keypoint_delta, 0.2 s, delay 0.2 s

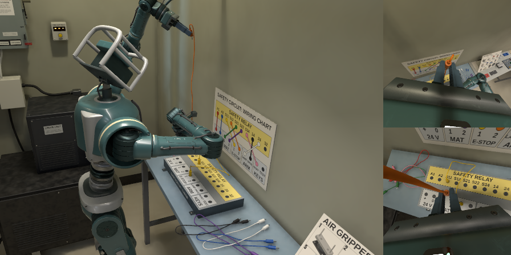R 21 704 1378, 38 82 43, 75 1 -66, 12. L -6 181 1377, 84 54 -9, -11 0 -99, 13. Base. Camera 1774, 1 42 91, 100 -3 0

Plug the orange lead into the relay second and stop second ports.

R473535482509501492490501508 L528554543490515511488514486 B500500500
